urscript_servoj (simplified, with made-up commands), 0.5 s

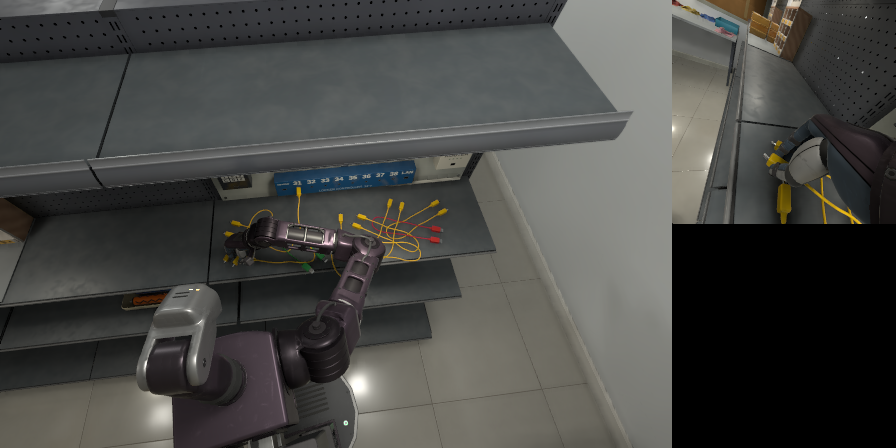R joints 55 38 -66 116 63 -59 27, 432 19 1085, -16 23 -96, 67 74 6, 8, tips 14 28 105, 16 49 107, 3 49 105, -10 44 102, -24 43 92. Torso joints 836. Base. Camera -45 -162 2001, 48 -13 -87, -27 -96 -1
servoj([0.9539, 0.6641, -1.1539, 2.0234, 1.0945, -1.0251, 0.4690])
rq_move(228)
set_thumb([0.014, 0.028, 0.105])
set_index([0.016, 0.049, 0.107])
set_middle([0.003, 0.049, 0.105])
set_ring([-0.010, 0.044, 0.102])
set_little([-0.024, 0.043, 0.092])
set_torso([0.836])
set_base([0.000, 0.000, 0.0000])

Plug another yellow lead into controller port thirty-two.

servoj([0.9579, 0.8328, -1.0124, 1.9707, 1.5659, -1.0917, 0.5355])
rq_move(255)
set_thumb([0.015, 0.051, 0.096])
set_index([0.016, 0.033, 0.101])
set_middle([0.004, 0.044, 0.102])
set_ring([-0.010, 0.042, 0.101])
set_little([-0.023, 0.043, 0.092])
set_base([0.000, 0.000, 0.0001])
